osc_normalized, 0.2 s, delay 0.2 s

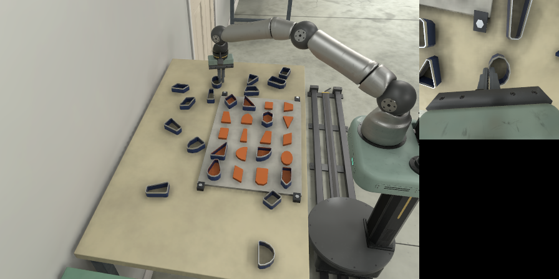R 686 -305 25, 0 0 -100, 97 25 0, 3. Base. Camera 441 1004 915, 17 -70 -69, -98 -19 -5

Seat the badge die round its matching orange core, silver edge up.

[-0.038, 0.049, 0.140, 0.000, 0.000, 0.000, 0.99, 0.000, 0.000, 0.000]
